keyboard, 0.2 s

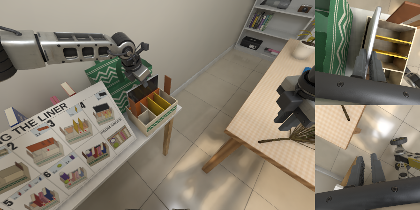R 341 304 191, 17 98 -1, -5 0 -100, 15. L -60 385 450, 22 94 27, 69 4 -72, 9. Base. Head 0 50. Camera 574, 0 77 64, 100 0 0

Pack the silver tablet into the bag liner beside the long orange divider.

L> a1 f30 w1 x9
